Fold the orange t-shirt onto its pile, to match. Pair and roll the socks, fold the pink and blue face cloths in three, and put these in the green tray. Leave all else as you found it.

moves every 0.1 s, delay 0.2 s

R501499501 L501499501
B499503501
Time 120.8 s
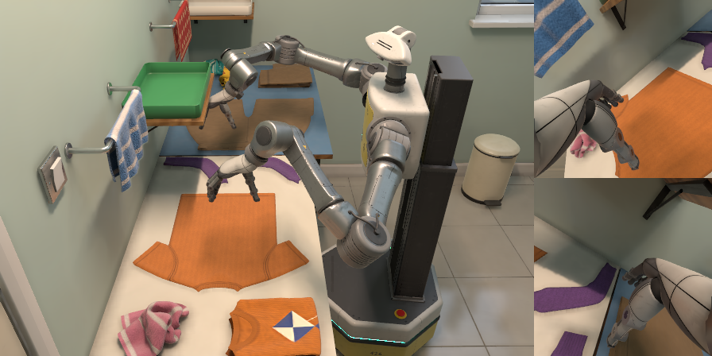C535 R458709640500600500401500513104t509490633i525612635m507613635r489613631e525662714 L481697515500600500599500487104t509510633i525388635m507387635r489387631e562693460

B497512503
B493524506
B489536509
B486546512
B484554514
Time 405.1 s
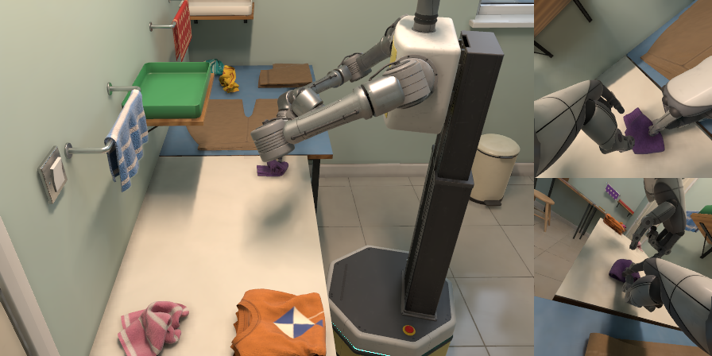C535 R518745642490595471470469410000t527585602i531619631m505543570r489541563e602685722 L512723618496600501600504498032t513483634i517416635m506453580r489456571e509665534

L507502497500507513500e501502505
L505501497501504509500e500501503
Le500500501
hold
hold
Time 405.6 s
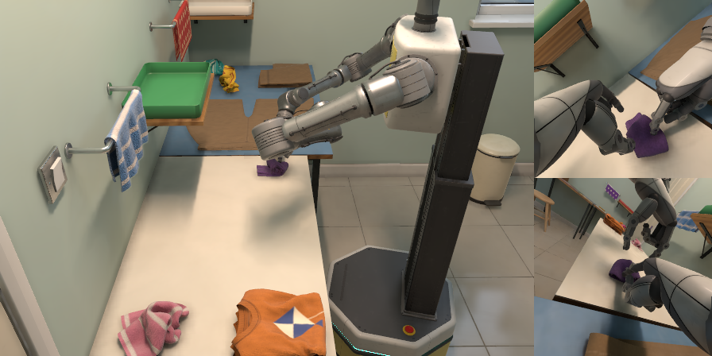C535 R518745642490595471470469410000t527585602i531619631m505543570r489541563e602685722 L514724617474597504596526486038t513487634i516412635m506453580r489456571e509665537

L504504499500502501500t500499500i500501500
L507509499500504503500t500496500i500504500
R501499499500500499500 L509512500500504504500t500491500i500508500m500500498r500500498
L509511500500503503500t500498500i500502500m501500500r499500500
L508511500501503503500t500499500i500503500r499500500
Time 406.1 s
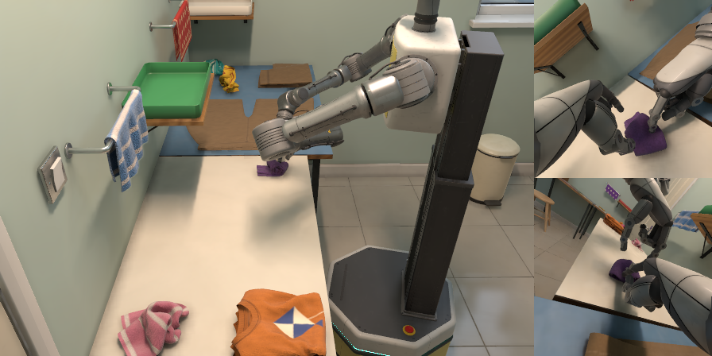C535 R518745642490595471470469410000t527585602i531619631m505543570r489541563e602685722 L515726617472596505595528484036t513486634i516413635m506453580r489456571e509666537

L508512499501504503500t500495499i501507499m500500498r500500498
R501499498500499500500 L508512499501504504500t500501500i500499500m500500501r501500501
L508512499501504503500t500498500i500502500m499500500r501500500e503505504
L505512499500502502500t499502501i499496501m500500502r500500502e502503503
L500513500t500501500i500499500e502504502
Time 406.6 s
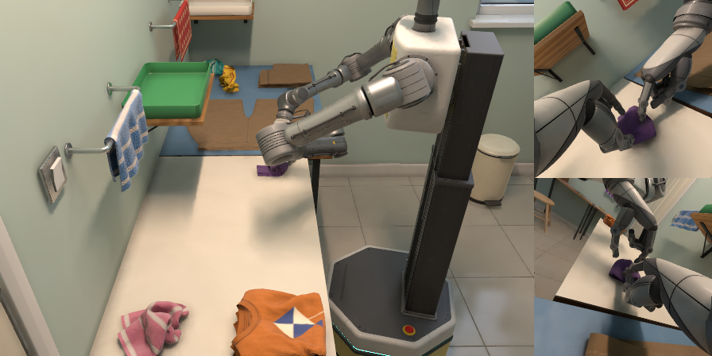C535 R518745642491595471470469410000t527585602i531619631m505543570r489541563e601685722 L519733618466594508591534478026t514479633i517421635m507453578r489456570e512671538

L498514499t500501500e503505500
L498513499e502504499
L500508499
hold
hold
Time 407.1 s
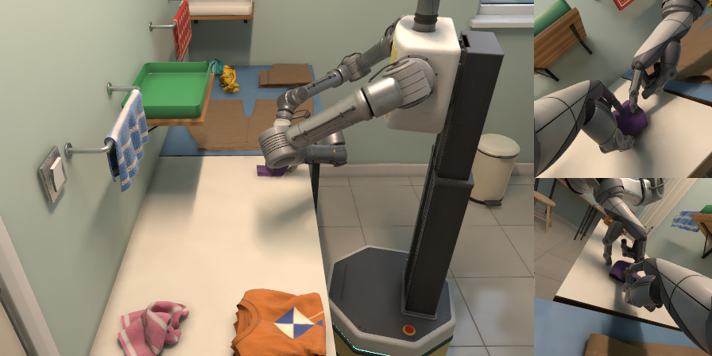C535 R518745642491595471471469409000t527585602i531619631m505543570r489541563e601685722 L519740618465593508590536477030t513481634i517417635m507453580r489456571e513673540

hold
Li500501501
R501499500 Lt500499500i499502500
R501496501 L499501499501500502500t500498500i500503500
R501494503 L498501499501500503500t500493500i500507499m500500497r500500497
R501493503 L498501499501500503500t500490499i501510499m500500496
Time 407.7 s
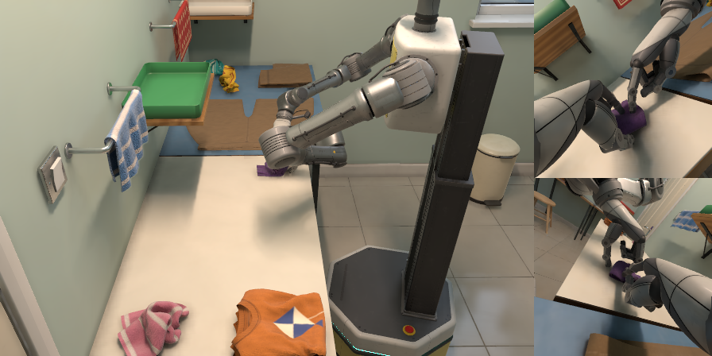C535 R518745642491595471471469409000t527585602i531619631m505543570r489541563e601685722 L519740618465593508590536476028t514479634i516418636m507453580r489456571e513674540

R502493503 L498501500501500503500t500493499i501507499r500500497
R502493503 L498500500502500503500t500492499i501508499m500500497r500500497
R502493503500501500500e500494504 L499500500502500503500t500494499i501507499m500500497r500500497
R501493503e500494504 L499500499501500503500t500495499m500500497r500500497
R501494503e500496503 L499500500501500503500t500495499i500506499m500500497r500499497
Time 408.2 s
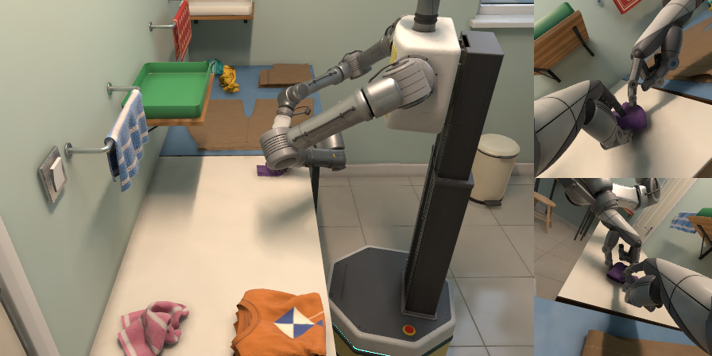C535 R519742644491595471471469409000t527585602i531619631m505543570r489541563e602683724 L518741618460591511588541477012t516468633i517428634m507453575r489456567e514675540

R502494503e501497503 L499500500501500503500t500496499m500500497r500499497
R502494504e501496503 L499500499501500503500t500496500i500504499m500500497r500499497
R502495505e501496503 L500500499501500503500t499497500i500504499m500500497r500499497
R503495505 L500500499501500503500t499497500m500499498
R503495505 L499500499501499503500t499497500i500504500m500499498r500499498
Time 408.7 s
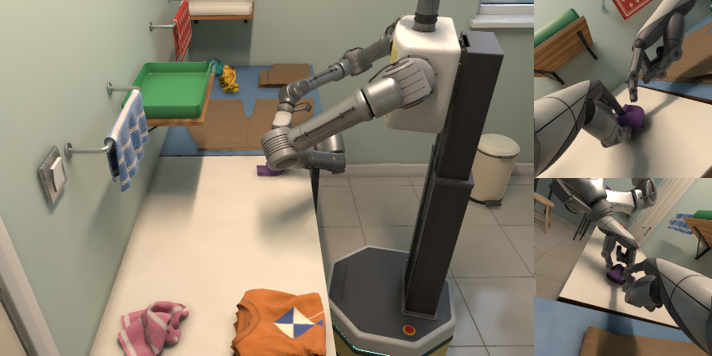C535 R519739647491595471470469410000t527585602i531619631m505543570r489541563e603680726 L517741618455589512586546478004t517463632i517433634m507453570r489455562e515676541

R502495505500500501500 L499499499501499503500t500497499m500499499r500499499
R502495505 L500500500500500503500t500496499i501505499m500499499
R502494504 L500500499500500503500t500495499i501506499
R502494505 L499500499501500503500t500496499
R502495505 L499500499501500503500t500496500e504506497
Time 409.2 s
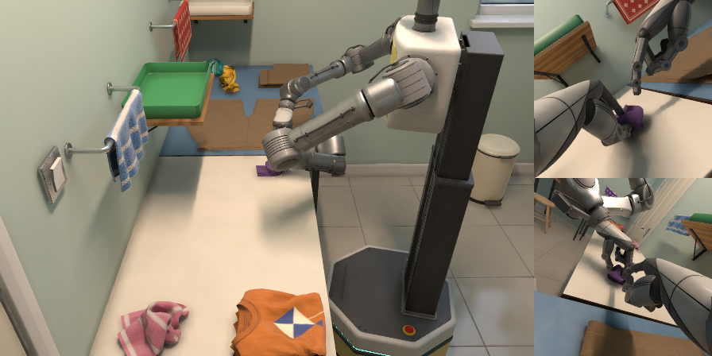C535 R520737650490595471470469410000t527585602i531619631m505543570r489541563e605678728 L516741619451586513583551479002t517461632i517435634m507452568r489454560e516677542

R502495504 L500500499501500503500t500495499i501506498e505509495
R502495504 L500500499501500503500t500495499e505508495
R500496506500499500500 Lt500495498i501507498e503504497
R498498507 Lt500495499
R497498506500499500500 Lt500495499
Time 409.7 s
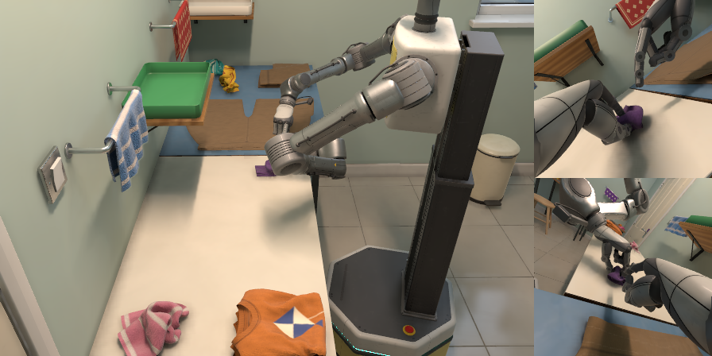C535 R521734653490595471470469410000t527585602i531619631m505543570r489541563e606676730 L516741619446583514581555480001t517461633i518436634m507452568r489454560e518680540

R497498506500499500500 Lt500495499
R498498506500499500500 L500499499t500494498
R498498507500498500500 Lt500494498
R498498507 Lt500494498
R497498506 Lt500495499
